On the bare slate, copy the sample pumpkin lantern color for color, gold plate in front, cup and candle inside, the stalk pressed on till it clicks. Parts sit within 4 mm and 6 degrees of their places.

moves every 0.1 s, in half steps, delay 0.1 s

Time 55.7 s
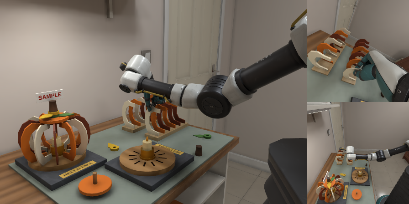C515 R498572494492598517569493572000t515538625i516556626m507544574r490540566l479539559e545540415

Rt501508498i501492498
R503492497m500500497r500500497
R503486497m500500497r500500497l500500498
R503476497m500500497l500501498
R501466496m500500497r500500497l500501498
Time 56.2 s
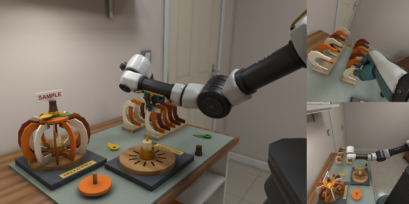C515 R498571494492598517569493572000t515539625i516555626m507544570r490540562l479539556e546540415

R500456494500496500500
R498454487501490498500m500500497r500501498l500501499
R493458477501482498500
R490470467500474500500
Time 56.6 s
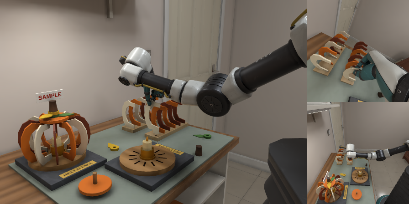C515 R498565493491598517567493574000t515539625i516555626m507544567r491540559l479540554e546539416

R486480459500466500500i501493497r499501499l500501499
R484486454500460500500
R481488449500458500500
R482488447500456500500
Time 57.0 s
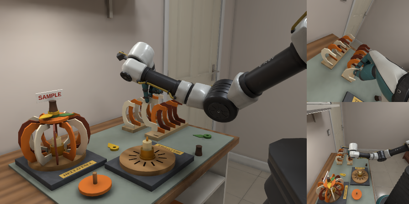C515 R495561486489598515551492586000t515539625i516555626m507544566r490541558l478541553e551544415

R482490447500456500500
R482490447500456500500
R484490446500458500500
R483490444497458501500
